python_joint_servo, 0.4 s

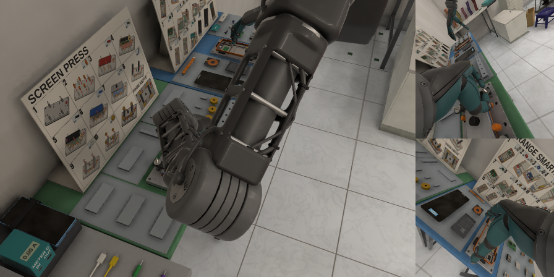R joints -67 -6 23 137 40 -39 -33, 158 -339 91, 0 0 -100, 100 0 0, 96, tips 15 -12 123, 21 106 124, 4 106 125, -13 107 122. L joints 24 57 -79 116 69 -40 -53, 225 124 40, -3 0 -100, 18 98 0, 9, tips 17 -29 106, 18 -62 108, 7 -44 67, -10 -42 60. Torso joints 565. Base. Camera 83 781 801, 13 -67 -73, -98 -21 2
right.servo_j([-1.161, -0.105, 0.406, 2.383, 0.700, -0.684, -0.580])
right.gripper.move(0.096)
right.move_thumb(0.015, -0.012, 0.123)
right.move_index(0.021, 0.106, 0.124)
right.move_middle(0.004, 0.106, 0.125)
right.move_ring(-0.013, 0.107, 0.122)
left.servo_j([0.421, 1.000, -1.385, 2.027, 1.212, -0.704, -0.932])
left.gripper.move(0.009)
left.move_thumb(0.017, -0.029, 0.106)
left.move_index(0.018, -0.062, 0.108)
left.move_middle(0.007, -0.044, 0.067)
left.move_ring(-0.010, -0.042, 0.060)
torso.move(0.565)
base.move(0.000, 0.000, 0.000)

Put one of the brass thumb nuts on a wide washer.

left.servo_j([0.423, 1.003, -1.383, 2.032, 1.214, -0.707, -0.930])
left.gripper.move(0.014)
left.move_thumb(0.017, -0.026, 0.106)
left.move_index(0.017, -0.067, 0.108)
left.move_middle(0.007, -0.043, 0.074)
left.move_ring(-0.010, -0.040, 0.065)
